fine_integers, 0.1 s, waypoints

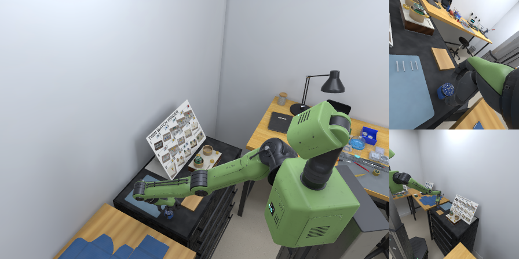R 452 -353 947, -5 1 -100, -100 -8 5, 56, tips 15 11 124, 24 82 125, 6 82 125, -10 40 66. Base. Camera 445 438 2147, -11 -75 -66, -99 13 2
45218,-35251,94732,22904,-21091,-672,5592,1473,1088,12445,2382,8163,12505,601,8196,12495,-987,4001,6599,0,0,0

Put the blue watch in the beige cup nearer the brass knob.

45285,-35279,92915,23255,-21042,-173,5556,1487,1128,12365,2380,8182,12506,598,8213,12498,-987,4000,6493,-8,0,5
